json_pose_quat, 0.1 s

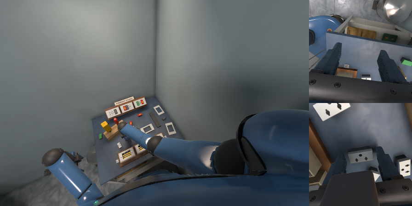R 485 100 30, 0 0 -100, 99 12 0, 62. L 341 399 175, 0 0 -100, 99 17 0, 72. Base. Camera 103 -22 932, 60 -18 -78, -28 -96 0
{"right": {"position": [0.485, 0.100, 0.030], "rotation": [0.001, -0.662, -0.749, -0.001], "gripper": 0.062}, "left": {"position": [0.341, 0.399, 0.175], "rotation": [0.001, 0.644, 0.765, 0.000], "gripper": 0.072}, "base": [0.000, 0.000, 0.000]}

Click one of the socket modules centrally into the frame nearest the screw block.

{"right": {"gripper": 0.037}, "left": {"rotation": [0.002, 0.644, 0.765, 0.000]}}
